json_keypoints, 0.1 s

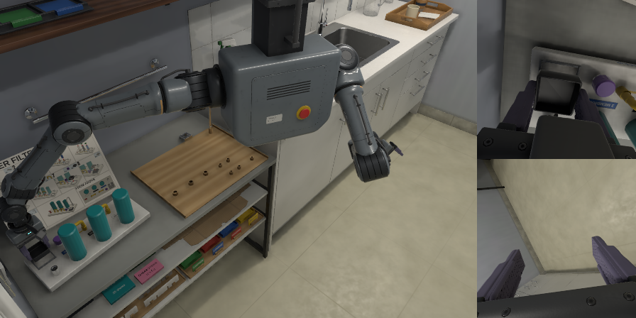R 18 -593 66, -4 -71 -70, -2 70 -71, 94. L 44 824 80, 0 -1 -100, 50 -87 0, 55. Base. Camera -892 445 1118, 71 -26 -65, -35 -94 0
{"right": {"points": [23.5, -507.4, 150.2, 19.3, -633.0, 107.0, 17.4, -553.2, 25.6]}, "left": {"points": [44.0, 824.9, 200.4, 62.5, 791.8, 80.6, 25.0, 856.7, 80.3]}, "base": [0.0, 0.0, 0.000]}

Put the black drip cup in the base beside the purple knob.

{"right": {"points": [23.5, -507.3, 150.0, 19.4, -632.9, 106.8, 17.5, -553.1, 25.4]}, "left": {"points": [43.9, 824.1, 183.4, 61.5, 793.8, 63.4, 26.0, 854.6, 63.5]}}
